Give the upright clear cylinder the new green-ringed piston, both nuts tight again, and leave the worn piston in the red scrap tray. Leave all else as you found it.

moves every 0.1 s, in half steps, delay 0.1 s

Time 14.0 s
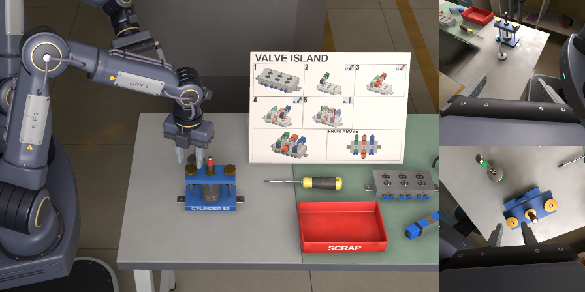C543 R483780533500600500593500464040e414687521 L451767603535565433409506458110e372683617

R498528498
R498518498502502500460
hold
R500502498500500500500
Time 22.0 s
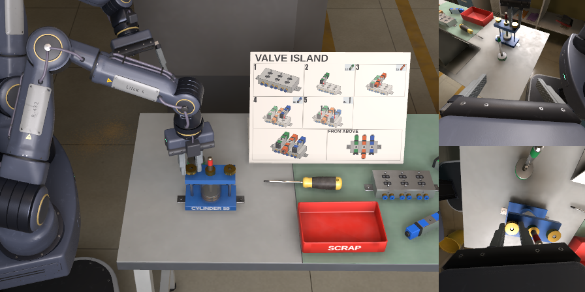C543 R483784533500600500587500549029e411696536 L451767603535565433409506458110e372683617

R498498498500378500500
R500498498500376500500
R500498498500376500500
R500498498500376500500
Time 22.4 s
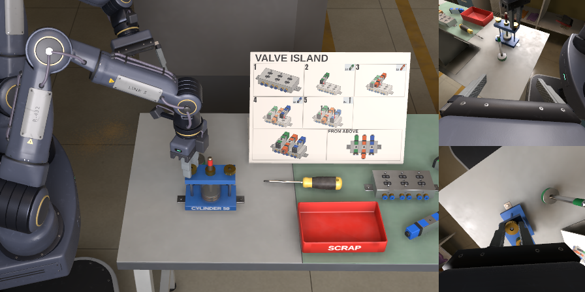C543 R483784533500600500529500596029e413691529 L451767603535565433409506458110e372683617

R500498498500376500500e510488472
R500498498500378500500e502500496
R500498498500378500500e498502504
R500498500500374500500e500500500
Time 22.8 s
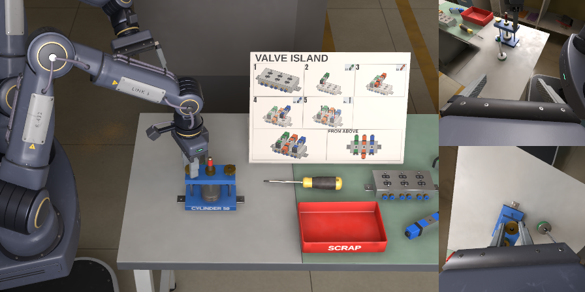C543 R483784533500600500435500576029e415688522 L451767603535565433409506458110e372683617

R498498500500378500500e500500502
R498498500502378500500e500500502
R498498500502376500500e500500500
R498498500500376500500e502500496
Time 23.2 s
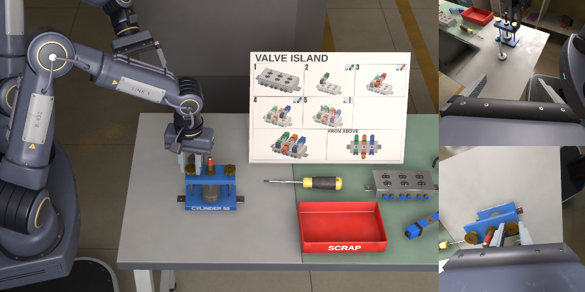C543 R483784533500600500400500509029e415688522 L451767603535565433409506459110e372683617

R498498500500374500500e502500498
R498498500500376500500e502500500
R496498500500378500500
R496498500500376500500
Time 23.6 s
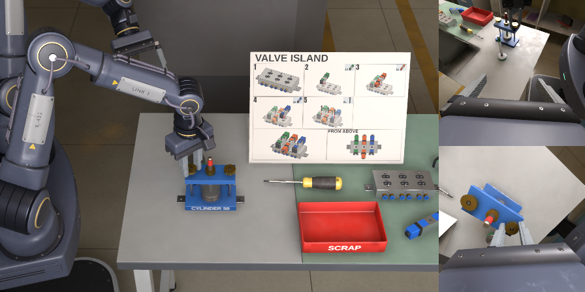C543 R484784533500600500429500429028e415688522 L451767603535565433409506458110e372683617

R496498500500380502500
R496498498500388502510
R496498498502422502508e520490460
hold
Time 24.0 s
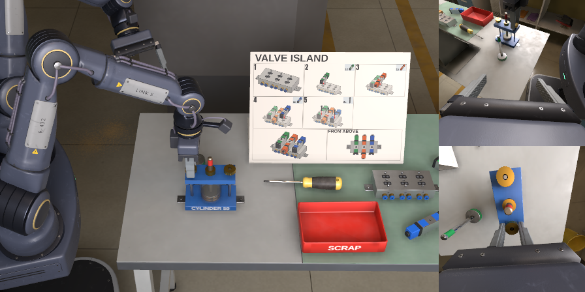C543 R484784533501600500507500400028e419685513 L451767603535565433409506458110e372683617

R496498498500494500500
R498498498500500500500
hold
hold
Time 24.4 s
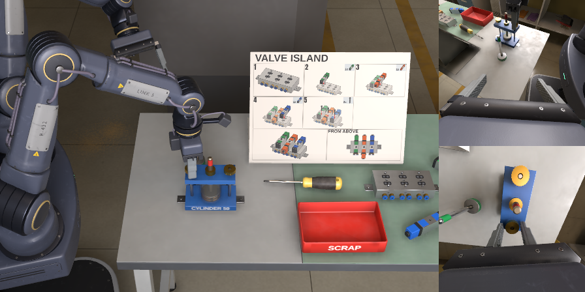C543 R483784533500600500522500402036e420684511 L451767603535565433409506458110e372683617

hold
R498500498500550500500e486508534
R498498498500598500500
R496498500500620500500
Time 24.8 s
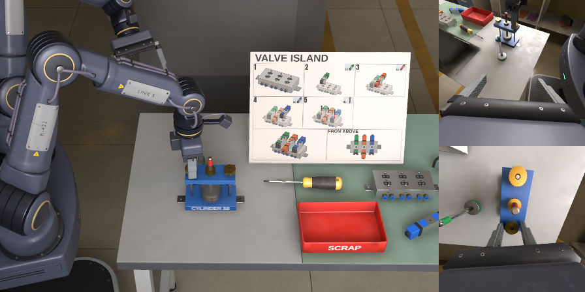C543 R483784533500600500509500400036e419685513 L451767603535565433409506458110e372683617

R498498498500622500500
R498500498500624500500
R500500498500624500500
R500500498500622500500
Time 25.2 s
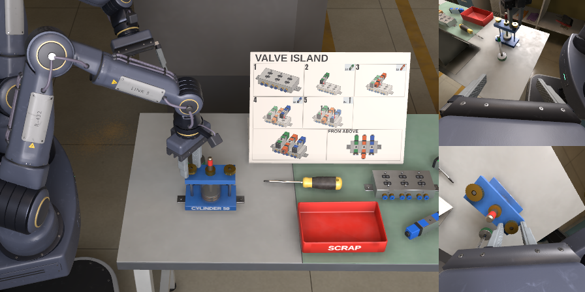C543 R483784533500600500430500429036e414689524 L451767603535565433409506458110e372683617

R500498498500624500500
R498498498500622500500e484538554
R498498498500624500500
R498500498500622500500
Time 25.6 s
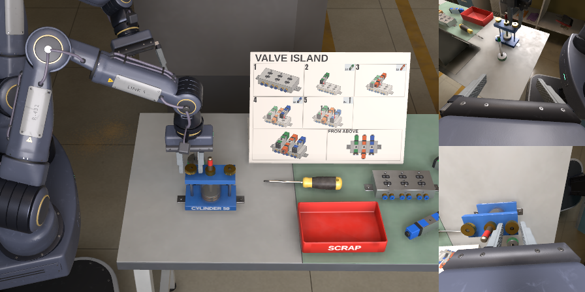C543 R483783533500600500400500510036e411695535 L451767603535565433409506458110e372683617

R498500498500624500500e494532536
R498500498500622500500
R498500498502624500500
R500500498502622500500
